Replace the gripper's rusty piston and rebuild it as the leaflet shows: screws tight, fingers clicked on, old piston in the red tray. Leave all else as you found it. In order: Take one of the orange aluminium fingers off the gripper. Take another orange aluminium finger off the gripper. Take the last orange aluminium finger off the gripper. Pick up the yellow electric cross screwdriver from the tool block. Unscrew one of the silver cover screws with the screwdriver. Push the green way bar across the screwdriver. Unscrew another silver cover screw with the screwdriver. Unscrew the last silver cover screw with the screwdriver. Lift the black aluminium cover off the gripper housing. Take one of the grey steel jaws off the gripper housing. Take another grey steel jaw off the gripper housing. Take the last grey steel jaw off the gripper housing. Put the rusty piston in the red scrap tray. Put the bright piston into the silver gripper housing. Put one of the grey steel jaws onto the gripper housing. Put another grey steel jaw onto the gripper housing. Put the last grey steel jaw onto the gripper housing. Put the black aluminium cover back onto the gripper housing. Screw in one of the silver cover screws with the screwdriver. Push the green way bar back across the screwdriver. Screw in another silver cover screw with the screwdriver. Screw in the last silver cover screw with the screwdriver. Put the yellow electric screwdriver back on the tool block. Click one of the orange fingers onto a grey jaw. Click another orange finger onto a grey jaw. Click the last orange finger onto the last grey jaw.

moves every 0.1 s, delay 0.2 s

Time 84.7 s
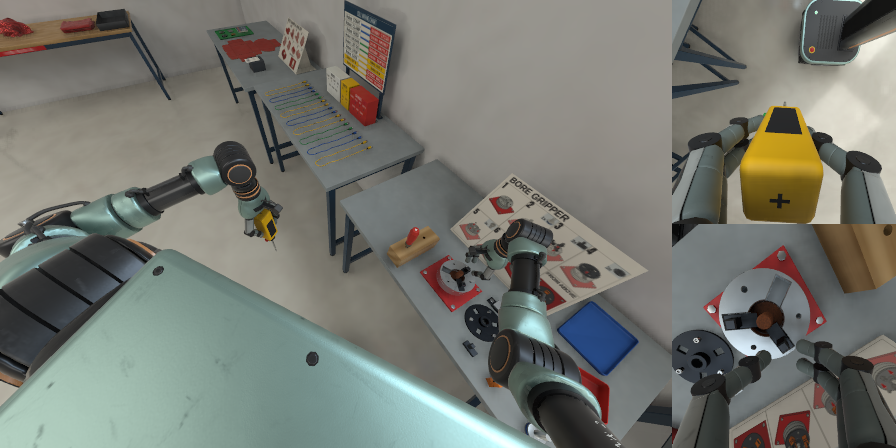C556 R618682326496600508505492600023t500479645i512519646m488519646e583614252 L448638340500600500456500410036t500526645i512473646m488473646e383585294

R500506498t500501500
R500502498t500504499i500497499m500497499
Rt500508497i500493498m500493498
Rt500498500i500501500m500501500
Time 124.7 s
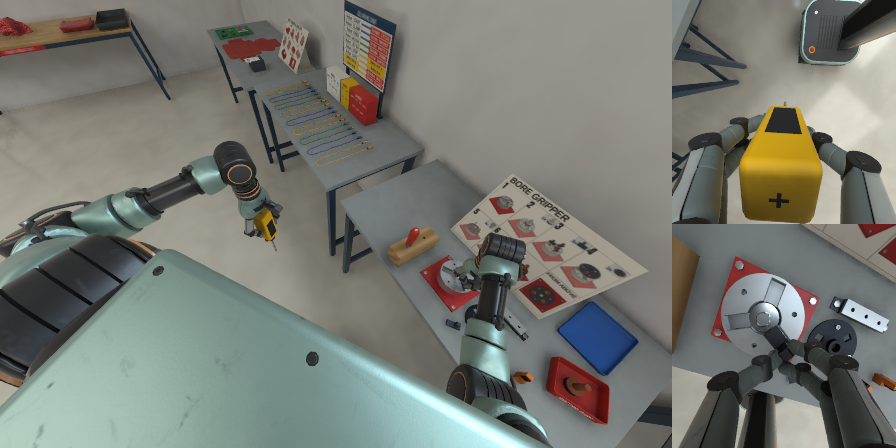C556 R606679311515599501581488443000t500491645i512511647m488500643e564626238 L449638340500600500457500410036t500526645i512473647m488473646e384585294

hold
hold
hold
hold
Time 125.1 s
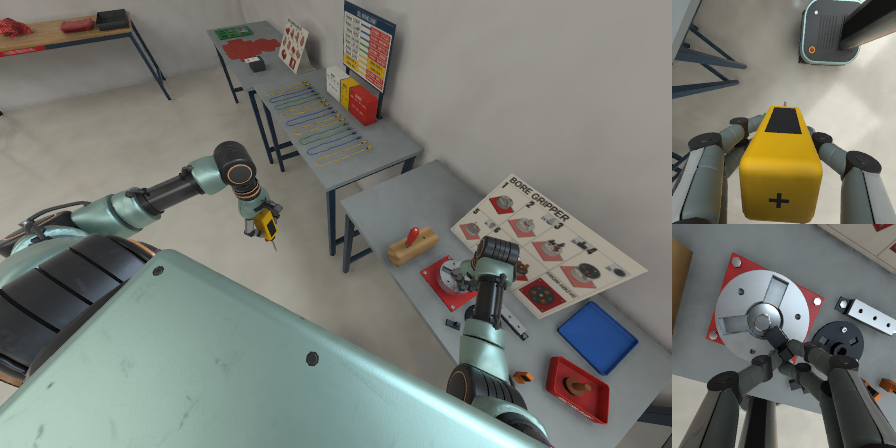C556 R606682311515599501581488443000t500491645i512511647m488500643e564626238 L448638340500600500457500410036t500526645i512473647m488473646e383585294

hold
R502499498
hold
hold
hold
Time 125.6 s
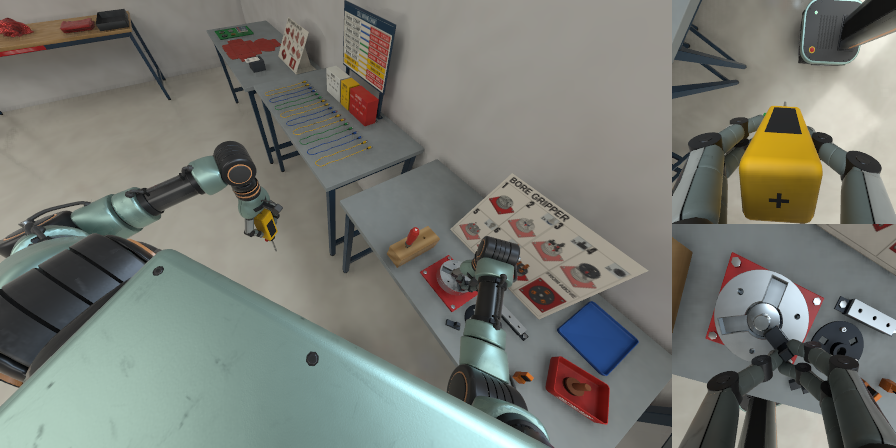C556 R607682311515599501581488443000t500491645i512511647m488500643e565626238 L448638340500600500457500410036t500526645i512473647m488473646e383585294

R500499500
R499500501499500498500 Lt500476491m500521493
R499500501498500498500
R500501500i500483493
R500502499
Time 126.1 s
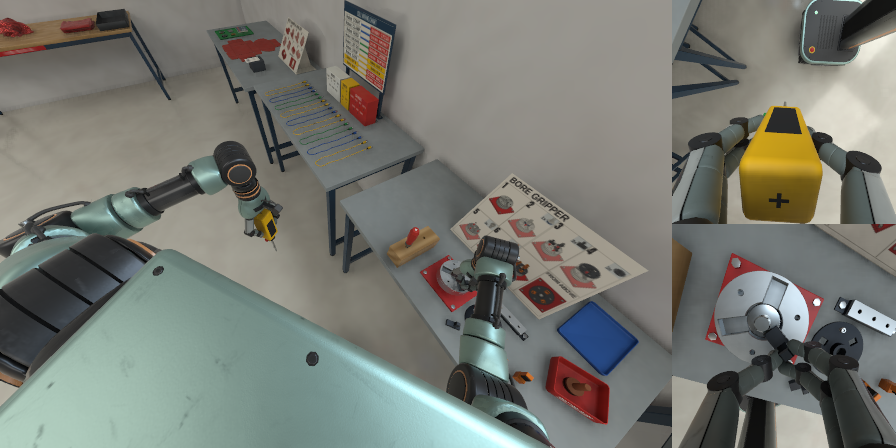C556 R606682312517599500581486443000t500491645i512511647m488500643e564625239 L448638340500600500457500410036t500526645i512473647m488473646e383585294

R501503499
R501504498
R500505498
R500505498
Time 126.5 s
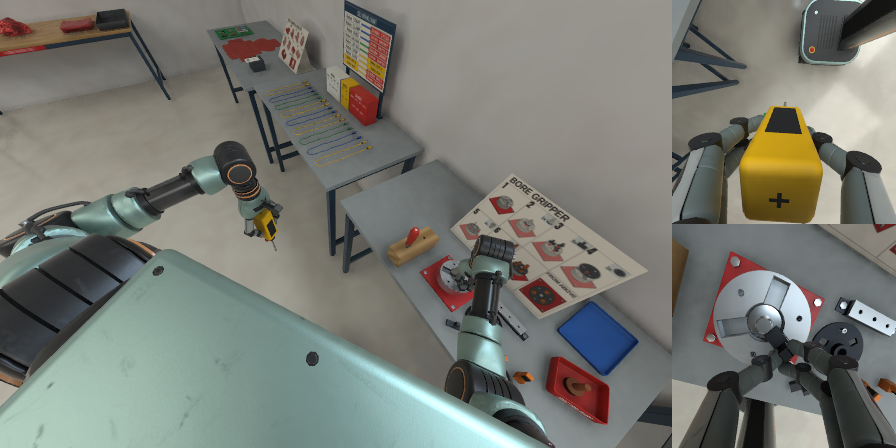C556 R607683312517599499581486443000t500491645i512511648m488500643e564625240 L448638340500600500457500410036t500526645i512473647m488473646e383585294

R500505499
R501505499
R500503499
R500501498
